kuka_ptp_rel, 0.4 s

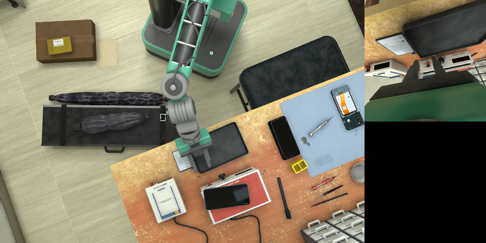R joints 84 31 22 59 -30 24 -14, 300 -704 47, 53 -53 -67, 71 70 1, 40. Torso joints 285. Camera 189 -641 993, -2 6 -100, 92 40 1

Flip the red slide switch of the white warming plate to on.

PTP_REL {A1 -1.82, A2 6.64, A3 -2.67, A4 -6.30, A5 0.49, A6 1.58, A7 1.80}
GRIP(21.8)
